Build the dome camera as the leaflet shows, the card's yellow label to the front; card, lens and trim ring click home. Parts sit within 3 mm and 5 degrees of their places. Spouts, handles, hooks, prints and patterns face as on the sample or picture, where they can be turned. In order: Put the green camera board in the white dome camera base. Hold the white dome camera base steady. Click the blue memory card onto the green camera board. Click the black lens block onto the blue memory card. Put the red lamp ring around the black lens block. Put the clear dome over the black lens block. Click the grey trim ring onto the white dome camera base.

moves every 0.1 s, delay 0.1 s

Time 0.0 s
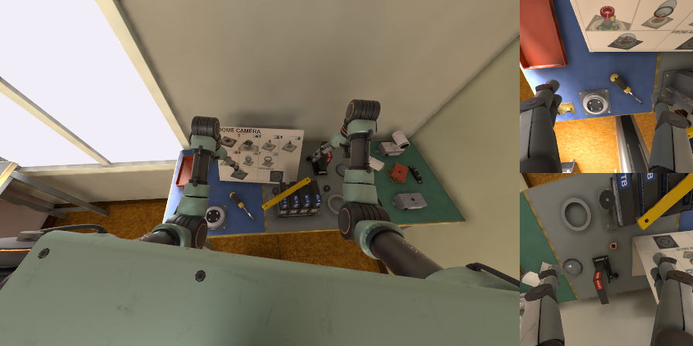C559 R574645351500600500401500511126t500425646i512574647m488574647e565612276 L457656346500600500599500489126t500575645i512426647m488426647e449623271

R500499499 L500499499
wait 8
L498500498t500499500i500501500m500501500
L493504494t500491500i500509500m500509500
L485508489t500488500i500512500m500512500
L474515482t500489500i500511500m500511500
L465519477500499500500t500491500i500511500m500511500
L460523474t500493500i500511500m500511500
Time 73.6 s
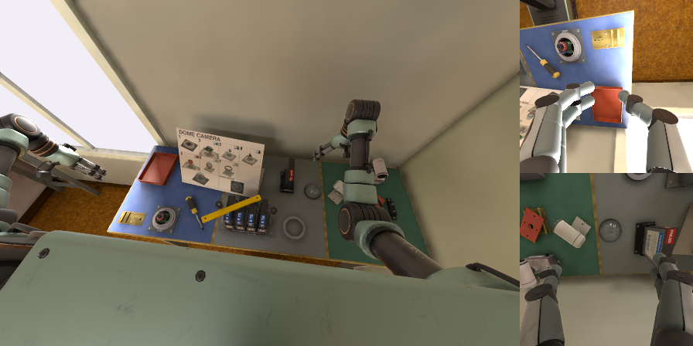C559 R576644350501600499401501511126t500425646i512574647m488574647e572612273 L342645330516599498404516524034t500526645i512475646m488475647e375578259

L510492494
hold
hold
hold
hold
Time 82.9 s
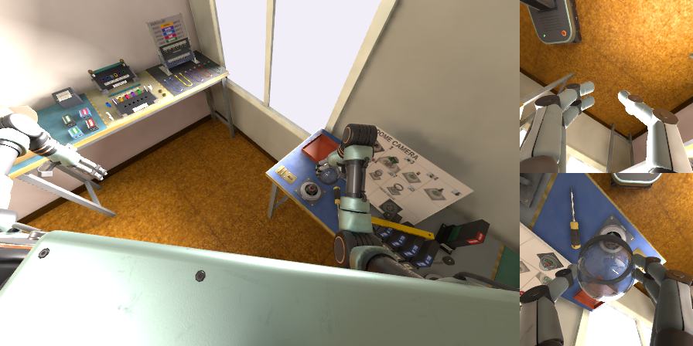C559 R572651340501600509400501502075t500452645i512544647m488544647e565622261 L342644331516599499404516524034t500526645i512475646m488475647e372578262

hold
hold
hold
hold
hold
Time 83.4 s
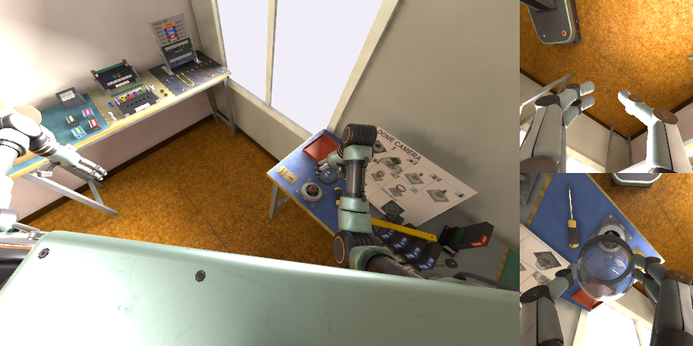C559 R570652339500600509400500502075t500452645i512544647m488544647e561622260 L340643330515599499404515524034t500526645i512475646m488475647e369578261

hold
hold
hold
hold
R500507500499499500500
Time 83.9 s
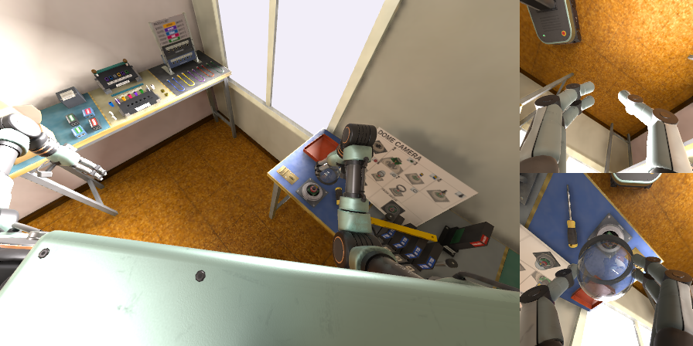C559 R571652340501600509400500502075t500452645i512544647m488544647e562622260 L341644330515599499404515524034t500526645i512475646m488475647e370578261

R498516501498499500500
R497529503497498500500
R497539505497497500500
R497545505497497501500
R497547505497497501500
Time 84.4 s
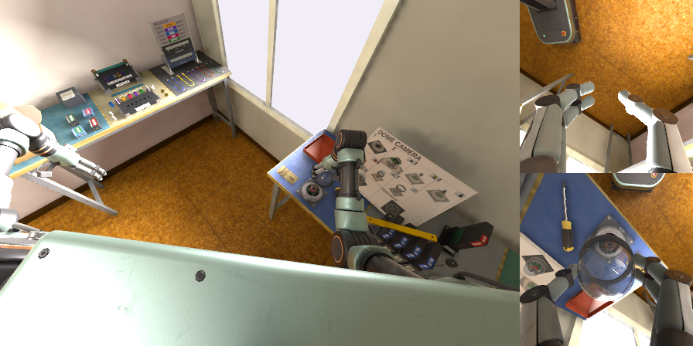C559 R570663341501600505400501499075t500452645i512544647m488544647e562622261 L340644330515599499404515524034t500526645i512475646m488475647e370578261

R497547505497497500500
R497543504498497500500
R498537502
R500531500
R501523499
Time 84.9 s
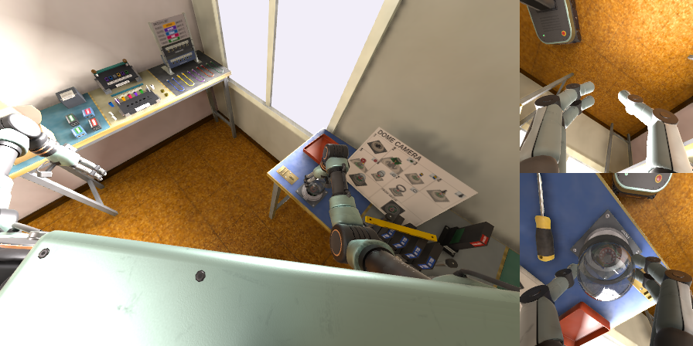C559 R568687344500600499400500495075t500452645i512544647m488544647e561620265 L340644330515599499404515524034t500526645i512475646m488475647e370578261

R501516498
R501509498
R501502499
hold
hold
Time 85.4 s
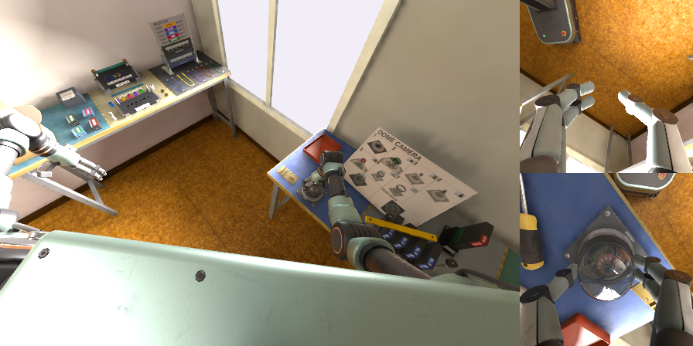C559 R568694344500600500400500495075t500452645i512544647m488544647e561619266 L340644330515599499404515524034t500526645i512475646m488475647e370578261

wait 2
R501500497502500500500
R501501496504500500500
R501502496504500500500
R501502498
R500502500
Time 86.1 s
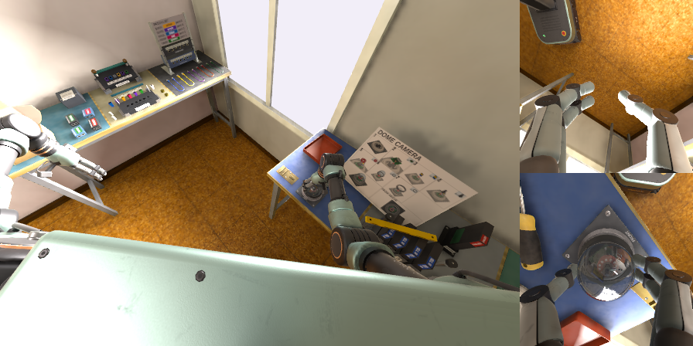C559 R568695343500600504400500495075t500452645i512544647m488544647e561621263 L340644330515599499404515524034t500526645i512475646m488475647e370578261

R500501501
R500501501499500500500
R501502500497500500500
R501502500497500500500
R501502499498500500500
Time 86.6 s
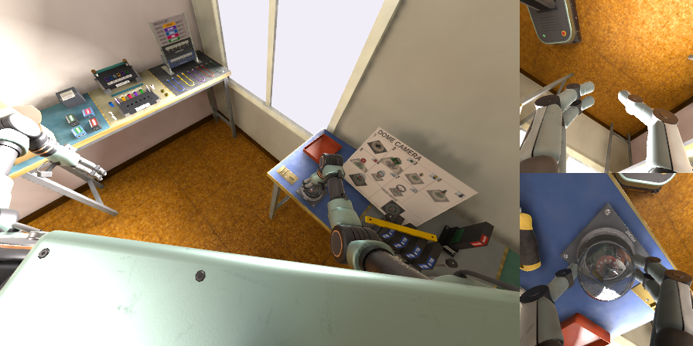C559 R568696344500600502400500495075t500452645i512544647m488544647e561620265 L340644330515599499404515524034t500526645i512475646m488475647e370578261

R501501499499500500500
hold
hold
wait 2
R501500499t500501500i500499500m500499500
Rt500501500i500500501m500500501
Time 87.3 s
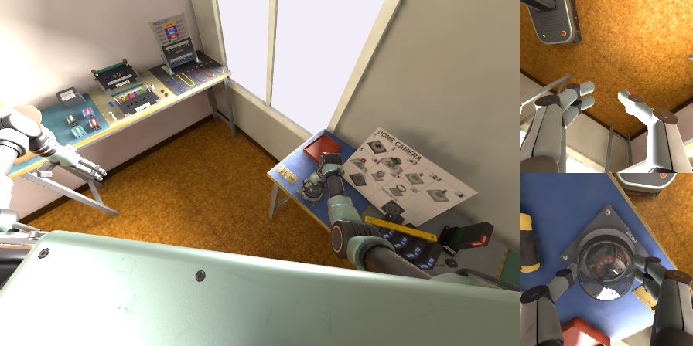C559 R568697344500600500400500495075t500452645i512544647m488544647e561619267 L340644330515599499404515524034t500526645i512475646m488475647e370578261

Rt500498500i500502500m500502500
Rt500497500i500503500m500503500
Rt500495500i500504500m500504500
Rt500492500i500509500m500509500
R500498498t500485500i500517500m500516500
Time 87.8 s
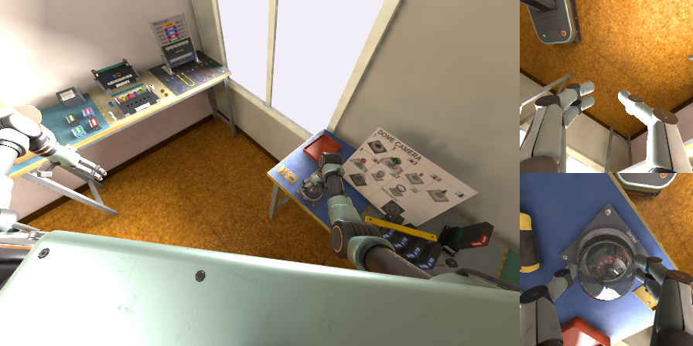C559 R568697344500600500400500495082t500449646i512547647m488548647e561619267 L340644330515599499404515524034t500526645i512475646m488475647e370578261

R500496498t500486500i500519499m500518499
R501488498t500489500m500513499
R501480499t500493499
R502472499t500497500i500502500
R504470496499500501500
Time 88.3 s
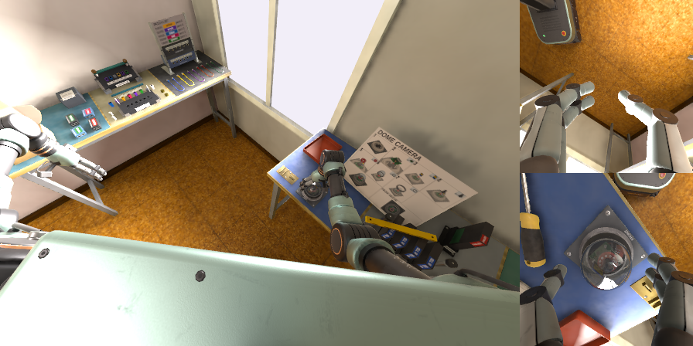C559 R568692344500600500400500495117t500432645i512567646m488566647e561620265 L340644330515599499404515524034t500526645i512475646m488475647e370578261

R514466490498499502500
R526467482497497503500
R537468474497496503500t500501500
R542473470497496504500
R546475468496495504500
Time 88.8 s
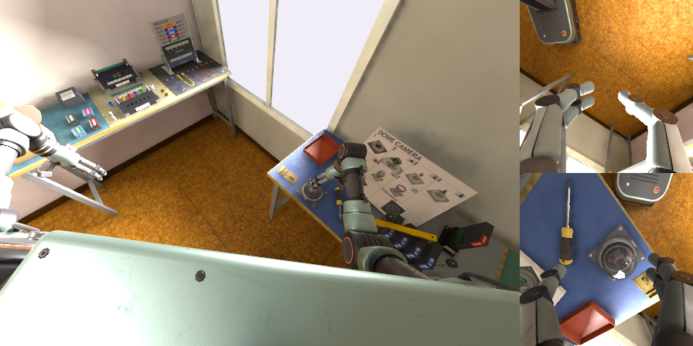C559 R579675336497600497401496491118t500432646i512567647m488566647e569622260 L341644330515599499404515524034t500526645i512475646m488475647e370578261

R546477469496495504500
R546479470496495504500
R548479470497495504500
R547479470497495504500
R548479469497495504500
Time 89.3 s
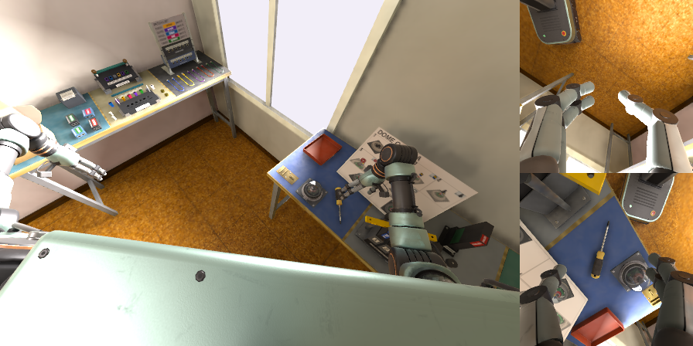C559 R602664321490599490402489482117t500432646i512567647m488566647e593619250 L340644330515599499404515524034t500526645i512475646m488475647e370578261

R548480469497495504500
R548480469497495504500
R548482468497494504500
R547484467498493504500
R546486465498492505500
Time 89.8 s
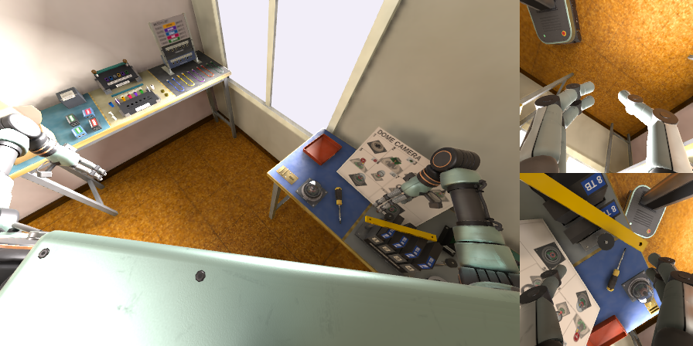C559 R626654305485598484406481473117t500432646i512567647m488566647e617605238 L340644330515599499404515524034t500526645i512475646m488475647e370578262

R545488463498492506500
R544492460498491507500
R542496458498490507500
R540500456498490507500
R538504454498490507500
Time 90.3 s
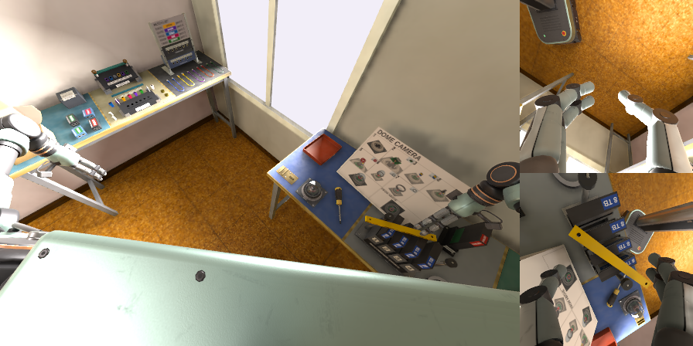C559 R649650286477595477414469460117t500432646i512567647m488566647e631586227 L340644331515599499404515524034t500526645i512475646m488475647e370578262

R535508453499491507500
R534511453500492507500
R532515452500494505500
R530519453
R527525454500501499500
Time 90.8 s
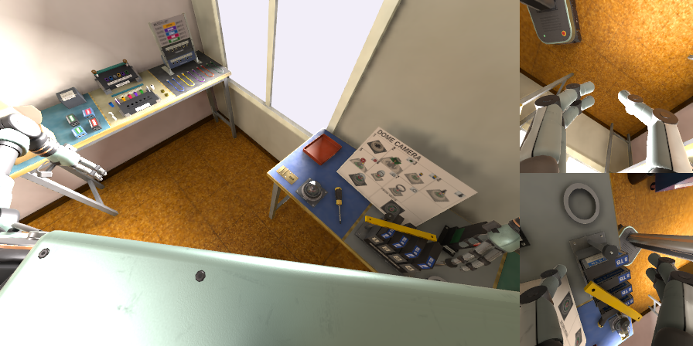C559 R667656262470591473424460449117t500432646i512567647m488566647e635577222 L340644331515599499404515524034t500526645i512475646m488475647e370579262

R523531456501506495500
R518538460503513490500
R515541465504519486500
R510545471505524483500
R505548477507527482500
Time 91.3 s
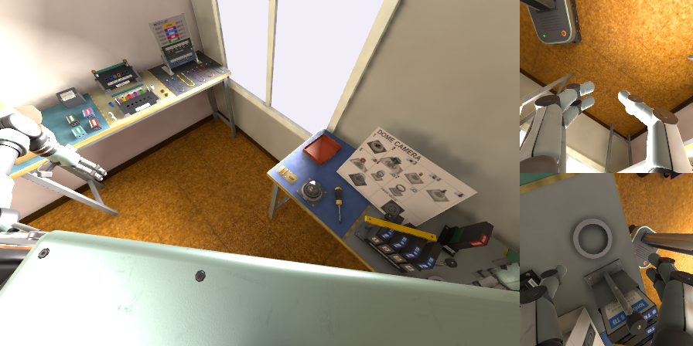C559 R678675242478596482410473465117t500432646i512567647m488566647e634578215 L340644331515599499404515524034t500526645i512475646m488475647e369579262

R501548483508527483500
R500544489508523485500
R499535494507516490500
R499524498504509494500
R499512500
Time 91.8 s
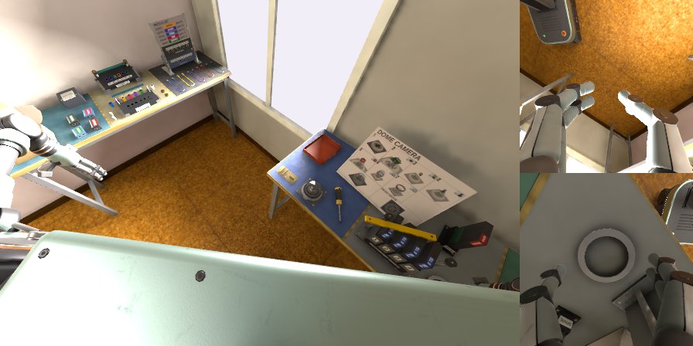C559 R679696237498600499400498501117t500432646i512567647m488566647e628585206 L340644331515599499404515524034t500526645i512475646m488475647e370579262

hold
hold
R500500499501500500500
hold
hold
hold
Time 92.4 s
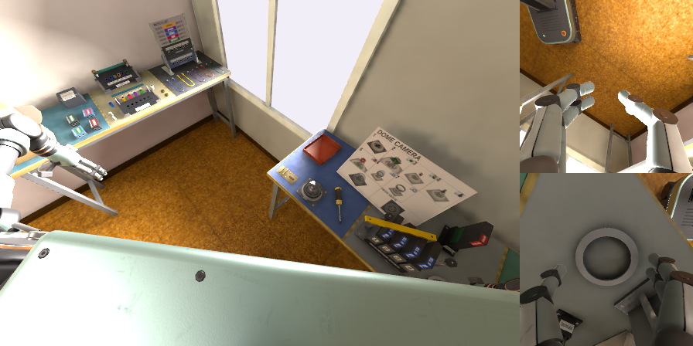C559 R679699237500600500400500503117t500432646i512567647m488566647e627588206 L340644331515599499404515524034t500526645i512475646m488475647e370579262

R501506499
R501513499500500499500
R500517499
R500515499
R499509499
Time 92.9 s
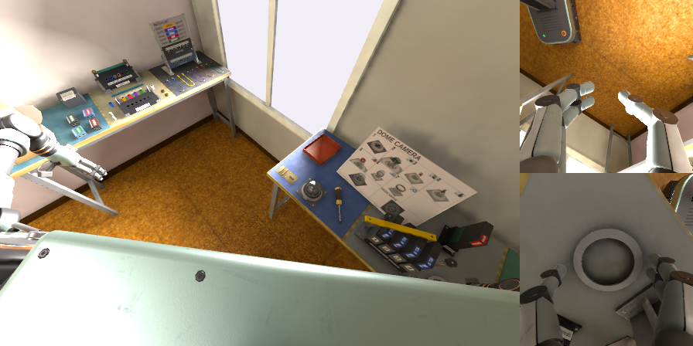C559 R679703237501600500400501503117t500432646i512567647m488566647e624593209 L340644331515599499404515524034t500526645i512475646m488475647e370579262

hold
hold
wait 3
Rt500505500i500495500m500495500
R500500499
Rm500495500
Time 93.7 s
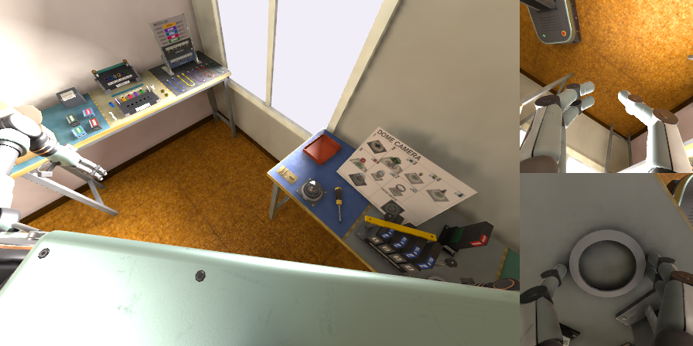C559 R679706237501600500400501503115t500433646i512566647m488566647e623596211 L340644331515599499404515524034t500526645i512475646m488475647e370579262

Rt500502500i500496500m500495500
Rt500502500i500496500m500495500
Ri500496500m500495500
Rt500503500i500496500m500495500
Rt500500499i500496500m500499500
Rt500499500i500496500
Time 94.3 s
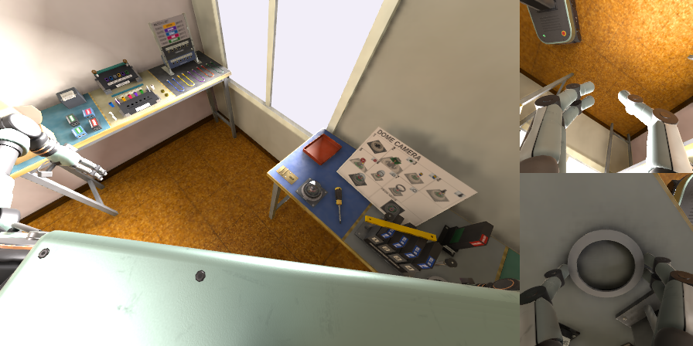C559 R679706237501600500400501503102t500439646i512558647m488557646e623596211 L340644331515599499404515524034t500526645i512475646m488475647e370579262

R500498499t500501500i500499500m500498500
R499490497499501500500t500508502i500497501m500494501
R497482495498502499500t500514502i500493501m500490501
R488480490496506498500t500516502i500490501m500488501
R478481486495510497500t500515501i500489501
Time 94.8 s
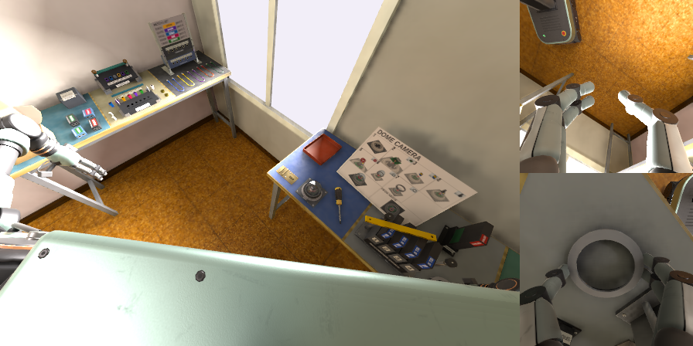C559 R678702236501600499400502504099t500440646i512556647m488556647e625592207 L340644331515599499404515524034t500526645i512475646m488475647e370579262

R469485485493512496500t500515501i500488501m500487501
R463490487492513495500
R460495489492515494500
R456496492492515494500
R449495496492514493500
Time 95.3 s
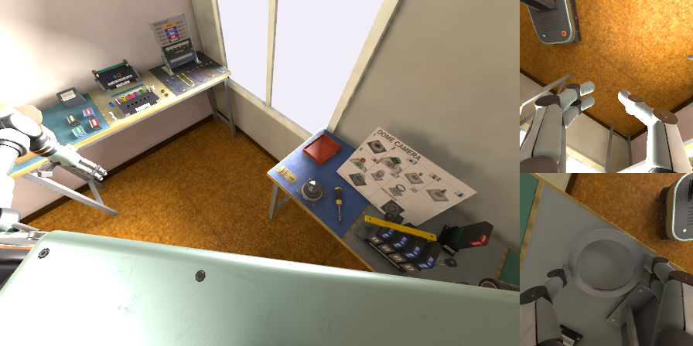C559 R663696229509599485404512524098t500440646i512556647m488555647e632573201 L340644331515599499404515524034t500526645i512475646m488475647e370579262

R447491503493511493500
R447487510494507494500
R450482518496503496500
R453477524499499498500
R457474529500495500500
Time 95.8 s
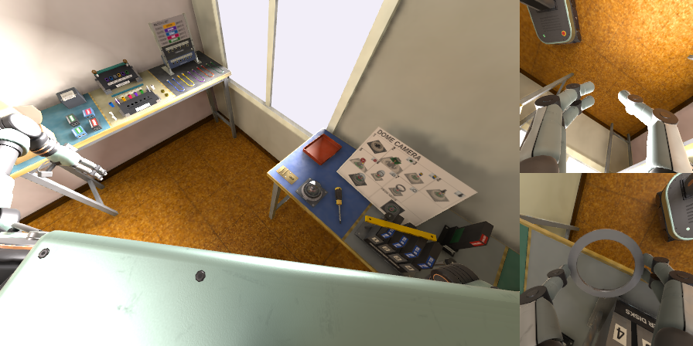C559 R637691232516595472411526536098t500440646i512556647m488555647e631573198 L340644331515599499404515524034t500526645i512475646m488475647e370579262

R460472533501492501500
R463472535502491502500
R466472535503491503500
R468472536504491504500
R468471538505490503500
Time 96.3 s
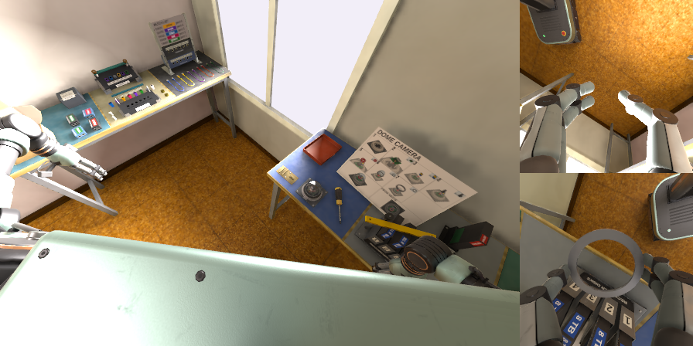C559 R616677248518596477406524525098t500440646i512556647m488555647e629578199 L340644331515599499404515524034t500526645i512475646m488475647e370579262

R470472538506490503500
R471473539507491503500
R471474541508493503500
R471477542509495503500
R472480544509496504500
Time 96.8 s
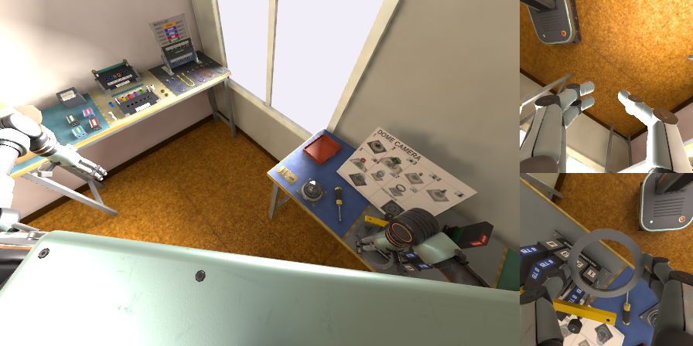C559 R600662270516598490402517512098t500440646i512556647m488555647e618598201 L340644331515599499404515524034t500526645i512475646m488475647e370579262

R473485546509497504500
R474492548509499504500
R475499550508500504500
R478506550505500503500
R479512550503499503500
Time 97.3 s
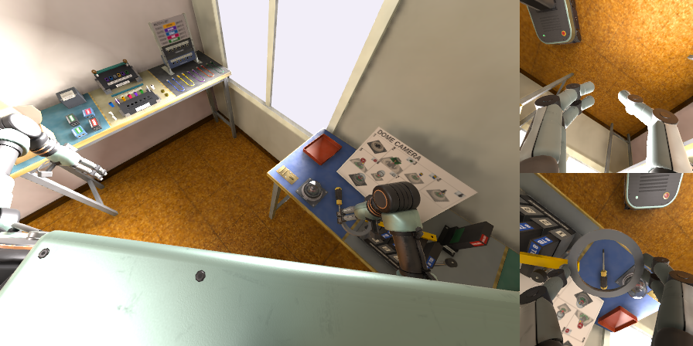C559 R586656295509599506401508510098t500440646i512556647m488555647e589624216 L340644331515599499404515524034t500526645i512475646m488475647e370579262

R481517550501499503500
R483521549500499502500
R484525549499498502500
R485528547498497502500
R486531545497497502500
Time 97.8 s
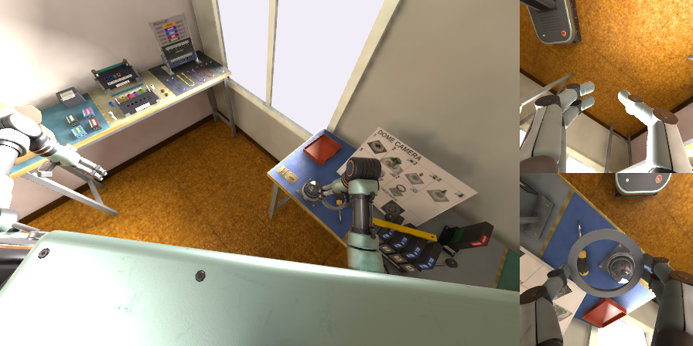C559 R575666321504600507400503508098t500440646i512556647m488555647e566628241 L341644331515599499404515524034t500526645i512475646m488475647e370578262

R487533543497498502500
R489535538497498501500
R492537530498499501500
R496533517499499501500
R500526506
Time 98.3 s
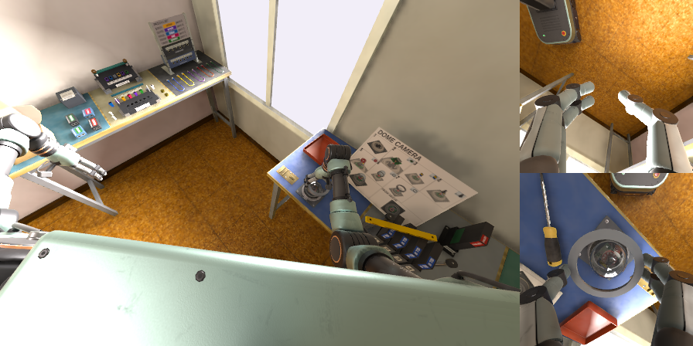C559 R568683342501600500400501503098t500440646i512556647m488555647e560621262 L341644330515599499404515524034t500526645i512475646m488475647e370578261

R502516499
R502507497
hold
hold
hold
